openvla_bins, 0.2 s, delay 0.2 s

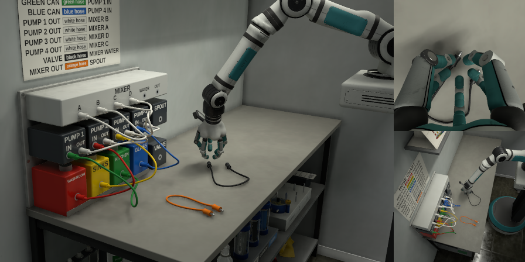R 52 81 1742, -4 81 59, 96 19 -20, 33, tips 0 -25 147, 23 -8 146, 14 19 146, -14 20 147, -23 -8 146. Base. Camera 641, 3 -96 -29

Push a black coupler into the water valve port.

128 128 128 128 128 128 53 128 128 128 128 128 128 128 128 128 128 128 128 128 128 128 128 128 128
